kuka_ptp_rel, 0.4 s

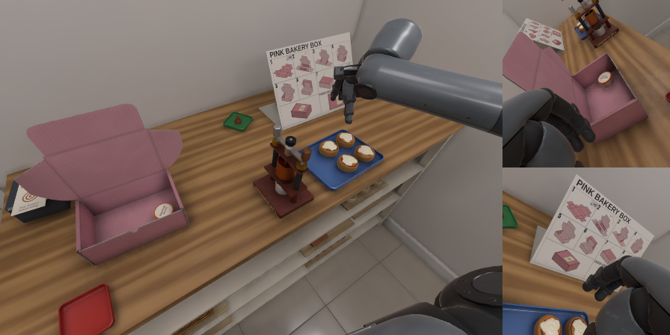R joints 31 93 -29 115 62 -65 53, 584 -420 1111, 0 -9 -100, 97 -25 3, 90, tips 17 -7 124, 28 100 125, 6 100 125, -13 40 67. L joints 19 96 -16 94 130 -75 -65, 497 439 1077, 0 1 -100, -36 93 1, 32, tips 16 -22 123, 26 -71 124, 6 -70 125, -15 -71 121. Torso joints 710. Base. Head -17 47. Camera 126 -23 1464, 65 -19 -73, -29 -96 0

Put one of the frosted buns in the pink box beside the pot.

R: PTP_REL {A1 -7.04, A2 -3.09, A3 -4.26, A4 -5.59, A5 -9.88, A6 4.08, A7 7.97}
R: GRIP(90.3)
L: PTP_REL {A1 -0.11, A2 0.11, A3 0.06, A4 0.07, A5 0.10, A6 0.07, A7 -0.04}
L: GRIP(31.3)
